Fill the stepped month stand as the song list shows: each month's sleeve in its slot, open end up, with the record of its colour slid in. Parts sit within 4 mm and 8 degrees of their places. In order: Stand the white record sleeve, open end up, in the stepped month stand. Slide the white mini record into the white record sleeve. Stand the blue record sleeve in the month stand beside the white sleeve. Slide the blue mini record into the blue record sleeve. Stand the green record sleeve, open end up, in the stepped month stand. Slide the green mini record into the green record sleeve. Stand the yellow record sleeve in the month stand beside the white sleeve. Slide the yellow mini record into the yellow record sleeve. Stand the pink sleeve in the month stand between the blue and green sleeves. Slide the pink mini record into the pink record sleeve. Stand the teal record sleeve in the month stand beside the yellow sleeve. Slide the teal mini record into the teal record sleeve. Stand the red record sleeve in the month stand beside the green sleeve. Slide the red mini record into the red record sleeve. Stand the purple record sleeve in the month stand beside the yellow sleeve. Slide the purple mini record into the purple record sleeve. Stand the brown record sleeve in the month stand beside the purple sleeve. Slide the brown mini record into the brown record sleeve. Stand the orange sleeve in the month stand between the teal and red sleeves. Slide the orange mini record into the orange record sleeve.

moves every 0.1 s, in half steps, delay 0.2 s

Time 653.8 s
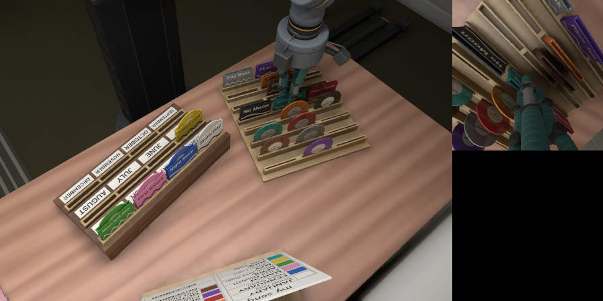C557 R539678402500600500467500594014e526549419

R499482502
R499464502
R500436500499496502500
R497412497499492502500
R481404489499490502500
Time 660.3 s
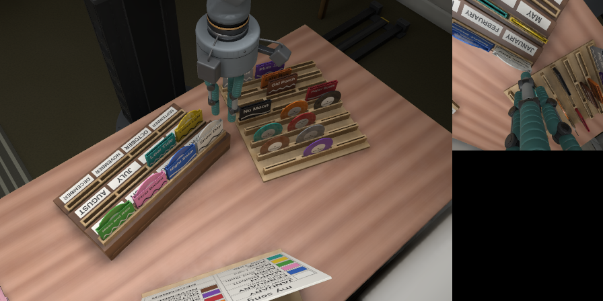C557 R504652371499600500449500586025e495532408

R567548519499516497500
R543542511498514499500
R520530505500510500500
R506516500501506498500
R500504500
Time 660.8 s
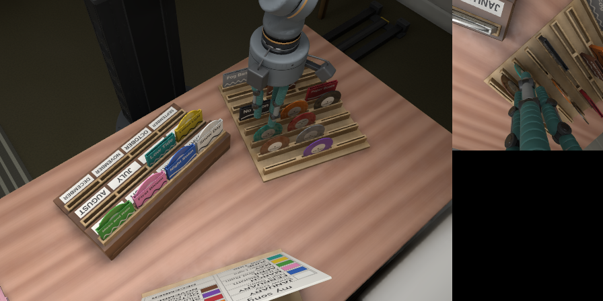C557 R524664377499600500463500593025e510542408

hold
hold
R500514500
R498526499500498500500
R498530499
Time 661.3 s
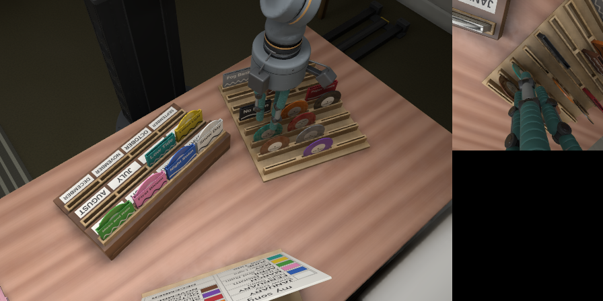C557 R525666377500600500466500594025e510544408

R500526500
R500514500
hold
R500500500
R500500500498500499481
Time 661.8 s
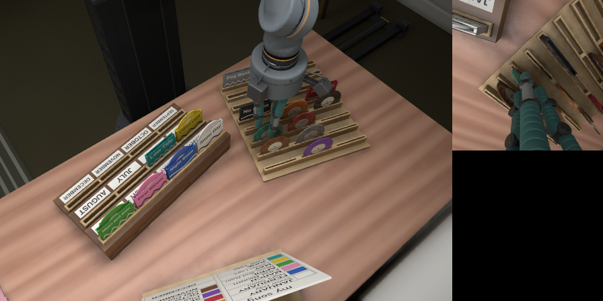C557 R524672377500600501465499594025e511548405

hold
hold
hold
hold
hold
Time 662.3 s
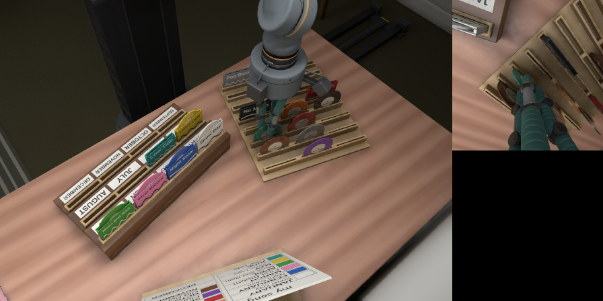C557 R524672377500600500465500594011e511548405

R500498500
R500484500502500501497
R500464500
R498434499500496500500
R494410500500490500500
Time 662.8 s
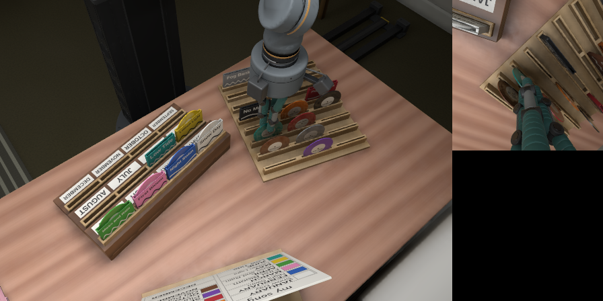C557 R524670377500600500465500594006e511547406

R477404494500486500500
R454410486500484500500
R431426480502482501500
R413444476502482501500
R402462472502482501500
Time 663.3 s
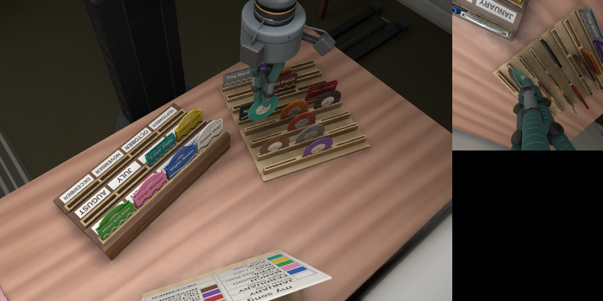C557 R518646375500600499455501589006e503532414

R398476471502482501500
R398484471500482500500
R396490470500482500500
R396500470500482500500
R400512472500482500500
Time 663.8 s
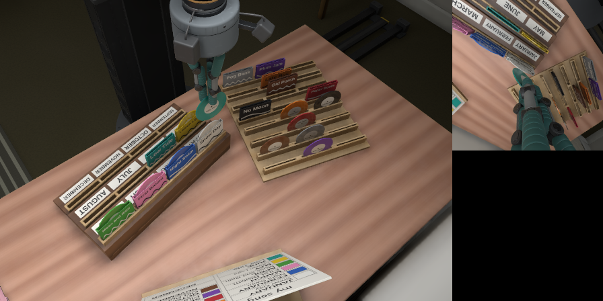C557 R491638368501600499440501580006e486525412

R413534476500482500500
R433552481500484500500
R462550489499486502500
R487538495499490502500
R500520500
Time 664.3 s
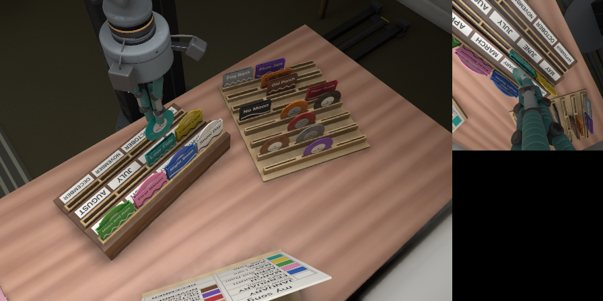C557 R467646361501600500428501569006e470528402

hold
hold
hold
R500504500
R499508497
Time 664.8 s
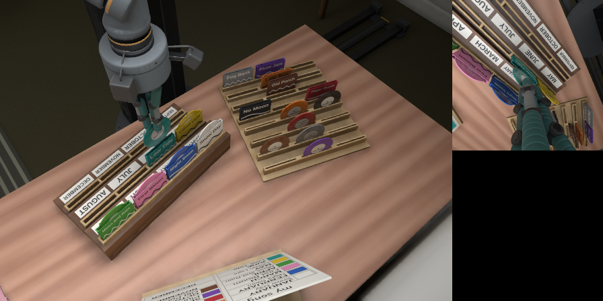C557 R467650361500600500426501567006e469531399

R499512497
R501516498
R500524500
R500534500
R500540500
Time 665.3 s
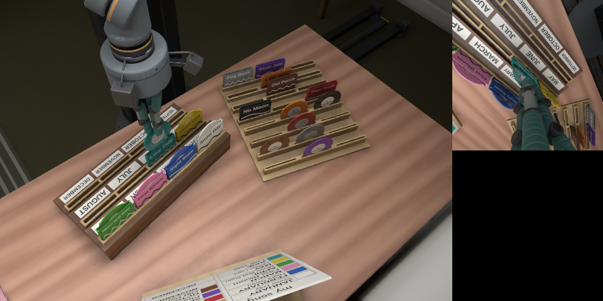C557 R467653361500600500426500567006e469533398

R500540500
R500534500
R500524500
hold
R500502500
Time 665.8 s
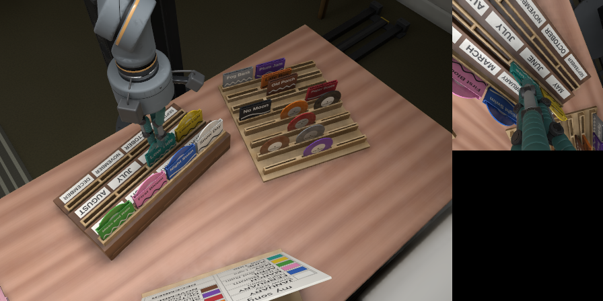C557 R467663361500600500426500567006e468539393

hold
hold
R500502500500500500520
hold
hold
hold
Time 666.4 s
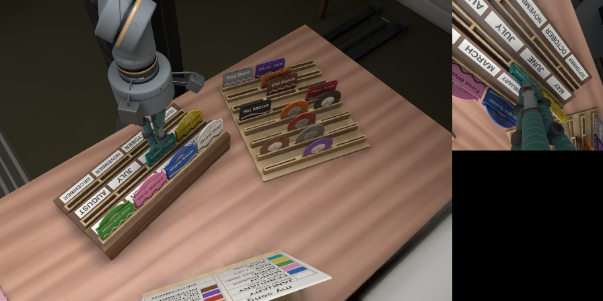C557 R467664361500600500426501567009e468540392

hold
hold
R500490500
R500474500
R513454506
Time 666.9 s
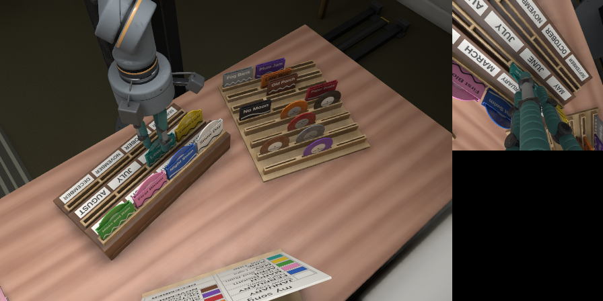C557 R467664361500600500426501567026e468540392

R536436519500504500500
R562442534500510500500
R584468546502512501500
R593494549502514501500
R597510550502514501500
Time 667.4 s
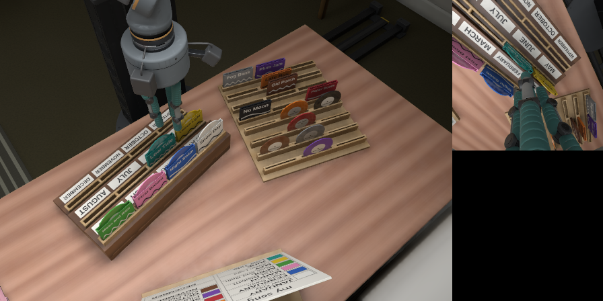C557 R476651366501600499429501570026e474531401

R596518552500514500500
R596520552500514500500
R596520552500514500500
R596522552500514500500
R597522550500514500500
